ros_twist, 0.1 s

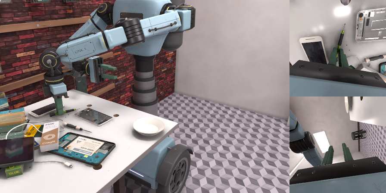R 325 69 119, -5 100 1, -1 1 -100, 29. L 566 4 15, -1 0 -100, 34 94 -1, 8. Camera 1041 752 427, -75 -54 -39, -58 81 0

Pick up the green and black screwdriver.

right_twist: {linear: {x: 0.000, y: 0.000, z: 0.000}, angular: {x: 0.00, y: 0.00, z: 0.00}}
right_gripper: {position: 0.029}
left_twist: {linear: {x: -0.001, y: 0.000, z: 0.083}, angular: {x: 0.00, y: 0.00, z: 0.00}}
left_gripper: {position: 0.000}
